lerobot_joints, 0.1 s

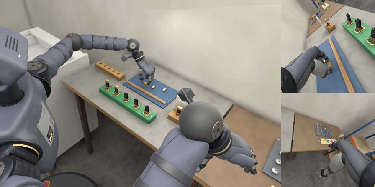R joints 118 54 -83 86 -95 89 -148, 580 -320 333, 0 0 -100, 100 0 0, 96, tips 15 -12 123, 21 106 124, 4 106 125, -13 107 122, -28 104 102. L joints 85 67 -87 82 112 -58 -41, 578 375 45, 0 0 -100, -66 75 0, 8, tips 15 -29 124, 15 -62 125, 7 -44 69, -9 -40 61, -21 -40 55. Torso joints 567. Base. Camera 313 -547 802, 19 73 -66, 97 -22 3
{"right_j1.pos": 118.3, "right_j2.pos": 54.4, "right_j3.pos": -83.3, "right_j4.pos": 86.4, "right_j5.pos": -95.0, "right_j6.pos": 89.3, "right_j7.pos": -148.2, "right_grip.pos": 100, "right_thumb_x.pos": 14.9, "right_thumb_y.pos": -12.0, "right_thumb_z.pos": 123.1, "right_index_x.pos": 21.1, "right_index_y.pos": 105.7, "right_index_z.pos": 124.2, "right_middle_x.pos": 3.9, "right_middle_y.pos": 106.3, "right_middle_z.pos": 125.3, "right_ring_x.pos": -12.5, "right_ring_y.pos": 106.7, "right_ring_z.pos": 121.6, "right_little_x.pos": -28.2, "right_little_y.pos": 104.4, "right_little_z.pos": 102.2, "left_j1.pos": 84.5, "left_j2.pos": 67.3, "left_j3.pos": -87.1, "left_j4.pos": 82.0, "left_j5.pos": 111.7, "left_j6.pos": -57.8, "left_j7.pos": -41.3, "left_grip.pos": 9, "left_thumb_x.pos": 14.8, "left_thumb_y.pos": -29.5, "left_thumb_z.pos": 124.0, "left_index_x.pos": 15.4, "left_index_y.pos": -61.8, "left_index_z.pos": 124.9, "left_middle_x.pos": 6.6, "left_middle_y.pos": -44.1, "left_middle_z.pos": 69.0, "left_ring_x.pos": -9.4, "left_ring_y.pos": -40.5, "left_ring_z.pos": 61.4, "left_little_x.pos": -21.2, "left_little_y.pos": -39.6, "left_little_z.pos": 55.3, "t1.pos": 566.8, "forward.pos": 0.0, "left.pos": 0.0, "turn_left.pos": 0.0}

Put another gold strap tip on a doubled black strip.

{"right_j1.pos": 118.3, "right_j2.pos": 54.5, "right_j3.pos": -83.3, "right_j4.pos": 86.5, "right_j5.pos": -95.0, "right_j6.pos": 89.3, "right_j7.pos": -148.2, "right_grip.pos": 100, "right_thumb_x.pos": 14.9, "right_thumb_y.pos": -12.0, "right_thumb_z.pos": 123.1, "right_index_x.pos": 21.1, "right_index_y.pos": 105.6, "right_index_z.pos": 124.3, "right_middle_x.pos": 3.9, "right_middle_y.pos": 106.3, "right_middle_z.pos": 125.3, "right_ring_x.pos": -12.6, "right_ring_y.pos": 106.7, "right_ring_z.pos": 121.6, "right_little_x.pos": -28.2, "right_little_y.pos": 104.3, "right_little_z.pos": 102.2, "left_j1.pos": 88.7, "left_j2.pos": 70.0, "left_j3.pos": -85.0, "left_j4.pos": 88.8, "left_j5.pos": 109.8, "left_j6.pos": -62.4, "left_j7.pos": -35.2, "left_grip.pos": 0, "left_thumb_x.pos": 16.1, "left_thumb_y.pos": -45.7, "left_thumb_z.pos": 119.3, "left_index_x.pos": 17.4, "left_index_y.pos": -46.7, "left_index_z.pos": 119.8, "left_middle_x.pos": 6.6, "left_middle_y.pos": -44.1, "left_middle_z.pos": 65.9, "left_ring_x.pos": -10.4, "left_ring_y.pos": -40.5, "left_ring_z.pos": 58.4, "left_little_x.pos": -21.0, "left_little_y.pos": -40.6, "left_little_z.pos": 54.1, "t1.pos": 566.8, "forward.pos": 0.0, "left.pos": 0.0, "turn_left.pos": 0.0}
